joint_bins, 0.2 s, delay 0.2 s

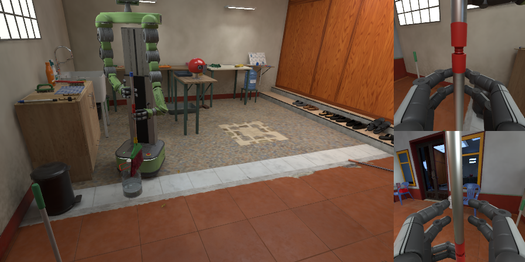R joints -38 -23 34 70 145 -13 -49, 496 161 953, 71 70 -1, 70 -71 0, 33, tips 18 -25 146, 18 25 146, -18 24 146, -18 -25 147. L joints 31 9 1 34 129 -96 -17, 497 161 785, 71 -71 0, -71 -71 0, 13, tips 18 13 146, 18 -16 145, -18 -15 146, -18 14 146. Torso joints 769. Base. Camera 2040 807 1347, -92 -9 -39, -11 99 2

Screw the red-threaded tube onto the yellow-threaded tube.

139 97 197 86 58 111 191 84 128 128 128 128 128 128 128 128 128 128 128 128 128 128 128 128 128 128 128 1 128 128 128 128 128 128 128 128 128 128 128 128 128 128 128 128
